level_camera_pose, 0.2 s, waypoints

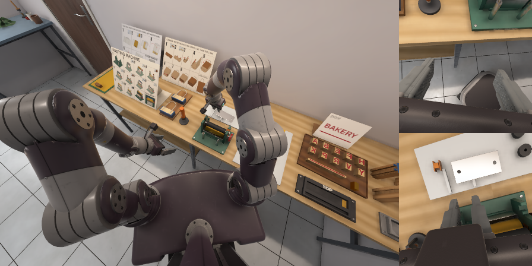R 106 608 528, 23 93 30, 82 -1 -57, 21. L -165 614 297, 44 79 43, 71 -1 -70, 94. Base. Camera 744, 0 86 51, 100 0 0
R526652382523593530582499443021 L459653324544579543571499430094 B500500500

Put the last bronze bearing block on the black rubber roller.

R523658394521593530583499444021 B500501501
